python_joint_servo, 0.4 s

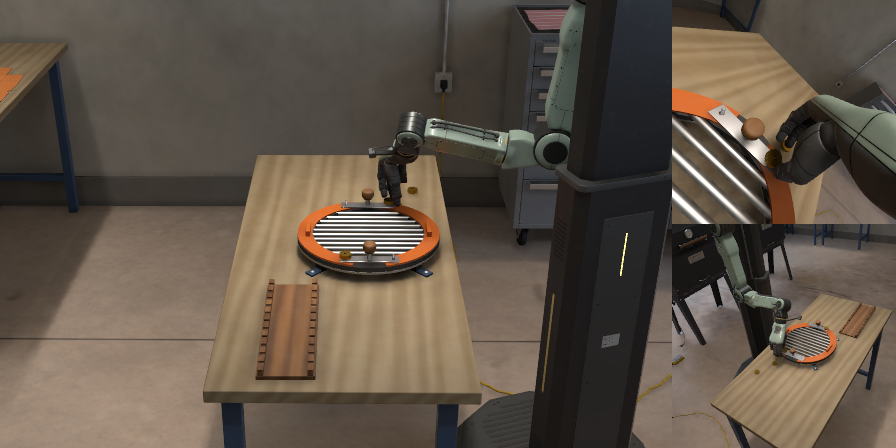R joints -65 0 100 -35 -89 69, 365 346 67, -1 -1 -100, 99 -13 0, 35, tips 10 26 149, 30 81 150, 8 80 150, -13 49 80. Torso joints 803. Base. Camera -1756 1201 1140, 85 -28 -45, -32 -95 0
arm.servo_j([-1.131, 0.006, 1.750, -0.610, -1.546, 1.205])
arm.gripper.move(0.035)
arm.move_thumb(0.010, 0.026, 0.149)
arm.move_index(0.030, 0.081, 0.150)
arm.move_middle(0.008, 0.080, 0.150)
arm.move_ring(-0.013, 0.049, 0.080)
torso.move(0.803)
base.move(0.000, 0.000, 0.000)

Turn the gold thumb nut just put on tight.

arm.servo_j([-1.215, 0.030, 1.728, -0.627, -1.588, 1.279])
arm.gripper.move(0.026)
arm.move_thumb(0.025, 0.036, 0.147)
arm.move_index(0.030, 0.080, 0.150)
arm.move_middle(0.009, 0.080, 0.150)
